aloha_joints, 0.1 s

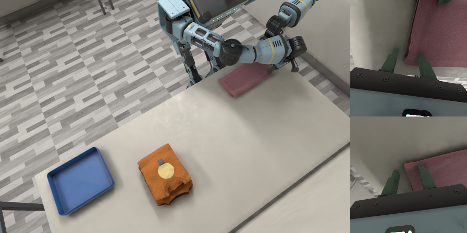R joints 118 -15 -86 51 -89 97 67, 509 124 31, -18 -4 -98, -1 -100 4, 44. L joints 128 44 -101 131 85 -74 87, 398 129 30, 6 -15 -99, -2 -99 15, 46. Torso joints 307. Base. Camera 861 -688 999, -39 18 -90, 54 84 -7
[2.243, 0.768, -1.756, 2.291, 1.477, -1.285, 1.519, 0.41, 2.062, -0.264, -1.494, 0.889, -1.556, 1.700, 1.172, 0.40, 0.307, 0.000, 0.000, 0.000]

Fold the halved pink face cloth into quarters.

[2.221, 0.766, -1.778, 2.291, 1.439, -1.267, 1.526, 0.41, 2.042, -0.265, -1.509, 0.887, -1.570, 1.679, 1.168, 0.40, 0.307, 0.000, 0.000, 0.000]
